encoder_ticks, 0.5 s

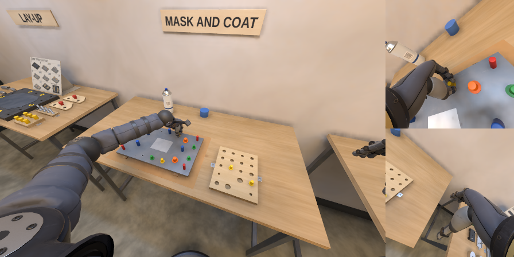R joints 94 86 -74 123 -101 76 -142, 461 -370 277, 0 0 -100, 100 0 0, 96, tips 15 -12 123, 21 106 124, 4 106 125, -13 107 122, -28 104 102. L joints 59 45 -67 82 44 -58 45, 662 284 37, 1 -1 -100, -100 -7 -1, 9, tips 15 -33 125, 23 -54 124, 6 -59 124, -11 -43 56, -22 -41 51. Torso joints 735. Base. Head 18 41. Camera 131 25 594, 71 23 -66, 31 -95 0
3113,3030,1203,3446,893,2918,428,96,15,-12,123,21,106,124,4,106,125,-13,107,122,-28,104,102,2717,2561,1289,2978,2545,1389,2557,9,15,-33,125,23,-54,124,6,-59,124,-11,-43,56,-22,-41,51,735,0,0,2048,2251,2518

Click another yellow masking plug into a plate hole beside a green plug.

3113,3031,1202,3446,893,2916,427,96,15,-12,123,21,106,124,4,106,125,-13,107,122,-28,104,102,2763,2570,1312,3063,2568,1288,2569,19,15,-30,125,23,-64,125,6,-63,125,-10,-40,63,-21,-39,57,736,0,0,2048,2251,2518
